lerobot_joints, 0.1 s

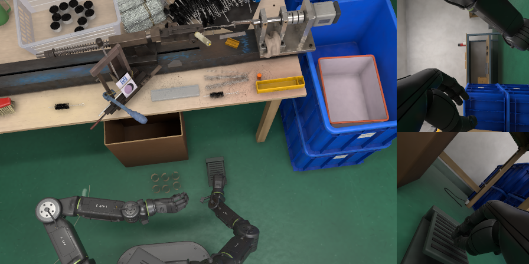R joints 28 37 -76 65 -49 -43 127, 552 -287 69, 48 -8 -87, 86 -15 49, 0, tips 13 37 104, 21 42 106, 5 43 105, -8 35 51, -18 34 46. L joints 95 34 -93 135 14 -22 31, 370 -130 565, 57 -64 -51, 47 77 -44, 26, tips 13 -20 104, 18 -58 105, 3 -59 106, -10 -59 102, -23 -61 92. Torso joints 157. Base. Camera 124 -231 1983, 34 1 -94, -8 -100 -4
{"right_j1.pos": 28.4, "right_j2.pos": 37.3, "right_j3.pos": -76.4, "right_j4.pos": 65.3, "right_j5.pos": -49.4, "right_j6.pos": -43.3, "right_j7.pos": 126.6, "right_grip.pos": 0, "right_thumb_x.pos": 12.7, "right_thumb_y.pos": 37.4, "right_thumb_z.pos": 103.6, "right_index_x.pos": 20.6, "right_index_y.pos": 42.4, "right_index_z.pos": 105.7, "right_middle_x.pos": 4.7, "right_middle_y.pos": 42.9, "right_middle_z.pos": 104.8, "right_ring_x.pos": -8.2, "right_ring_y.pos": 34.7, "right_ring_z.pos": 50.7, "right_little_x.pos": -17.9, "right_little_y.pos": 33.9, "right_little_z.pos": 45.9, "left_j1.pos": 95.0, "left_j2.pos": 33.9, "left_j3.pos": -93.0, "left_j4.pos": 135.2, "left_j5.pos": 14.4, "left_j6.pos": -21.7, "left_j7.pos": 30.8, "left_grip.pos": 32, "left_thumb_x.pos": 12.7, "left_thumb_y.pos": -20.3, "left_thumb_z.pos": 104.4, "left_index_x.pos": 17.7, "left_index_y.pos": -58.4, "left_index_z.pos": 105.1, "left_middle_x.pos": 3.2, "left_middle_y.pos": -58.9, "left_middle_z.pos": 105.5, "left_ring_x.pos": -10.5, "left_ring_y.pos": -59.2, "left_ring_z.pos": 102.3, "left_little_x.pos": -23.2, "left_little_y.pos": -61.0, "left_little_z.pos": 92.0, "t1.pos": 157.1, "forward.pos": 0.0, "left.pos": 0.0, "turn_left.pos": 0.0}

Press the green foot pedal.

{"right_j1.pos": 28.1, "right_j2.pos": 33.3, "right_j3.pos": -76.6, "right_j4.pos": 57.4, "right_j5.pos": -54.2, "right_j6.pos": -41.5, "right_j7.pos": 132.0, "right_grip.pos": 0, "right_thumb_x.pos": 13.6, "right_thumb_y.pos": 39.9, "right_thumb_z.pos": 103.1, "right_index_x.pos": 19.8, "right_index_y.pos": 40.1, "right_index_z.pos": 105.3, "right_middle_x.pos": 4.6, "right_middle_y.pos": 41.4, "right_middle_z.pos": 104.0, "right_ring_x.pos": -8.3, "right_ring_y.pos": 34.9, "right_ring_z.pos": 50.6, "right_little_x.pos": -17.3, "right_little_y.pos": 33.1, "right_little_z.pos": 45.8, "left_j1.pos": 94.9, "left_j2.pos": 33.9, "left_j3.pos": -93.0, "left_j4.pos": 135.2, "left_j5.pos": 14.3, "left_j6.pos": -21.7, "left_j7.pos": 30.8, "left_grip.pos": 32, "left_thumb_x.pos": 12.1, "left_thumb_y.pos": -19.6, "left_thumb_z.pos": 104.5, "left_index_x.pos": 17.7, "left_index_y.pos": -58.0, "left_index_z.pos": 105.1, "left_middle_x.pos": 3.2, "left_middle_y.pos": -58.9, "left_middle_z.pos": 105.6, "left_ring_x.pos": -10.5, "left_ring_y.pos": -59.1, "left_ring_z.pos": 102.3, "left_little_x.pos": -23.2, "left_little_y.pos": -60.9, "left_little_z.pos": 92.1, "t1.pos": 157.1, "forward.pos": 0.1, "left.pos": -0.1, "turn_left.pos": 0.0}
